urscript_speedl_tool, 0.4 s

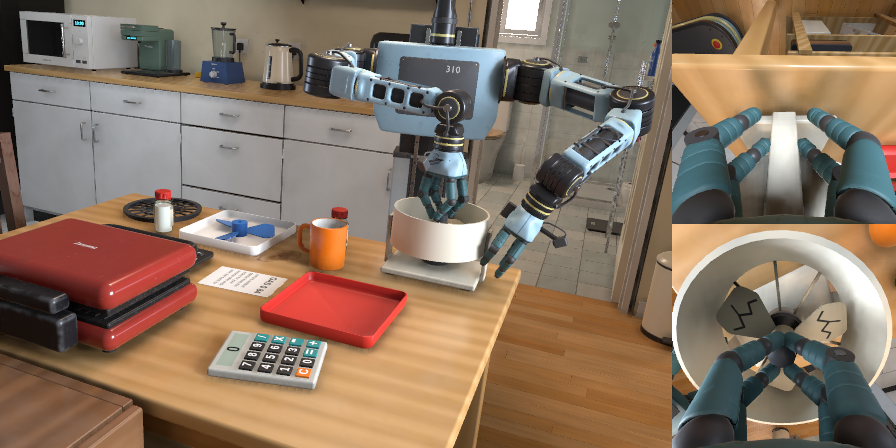R 243 361 1256, 0 100 0, -71 0 70, 0, tips 19 -6 130, 19 6 130, -19 7 130, -19 -12 130. L 360 447 1209, -40 90 17, -39 0 -92, 45, tips 19 31 131, 19 -30 131, -19 -21 131, -19 21 131. Base. Camera 498, 2 30 95, 100 -6 0

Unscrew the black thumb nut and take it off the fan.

speedl(in_tool([0.000, 0.002, -0.002, 0.00, 0.00, 0.00]), a=5) # right
rq_move(255) # right
set_thumb([0.000, 0.000, 0.000]) # right
set_index([0.000, 0.000, 0.000]) # right
set_middle([0.000, 0.000, 0.000]) # right
set_ring([0.000, 0.000, 0.000]) # right
speedl(in_tool([0.000, 0.000, 0.000, 0.00, 0.00, 0.00]), a=5) # left
rq_move(152) # left
set_thumb([0.000, 0.000, 0.000]) # left
set_index([0.000, 0.000, 0.000]) # left
set_middle([0.000, 0.000, 0.000]) # left
set_ring([0.000, 0.000, 0.000]) # left
set_base([0.000, 0.000, 0.000])
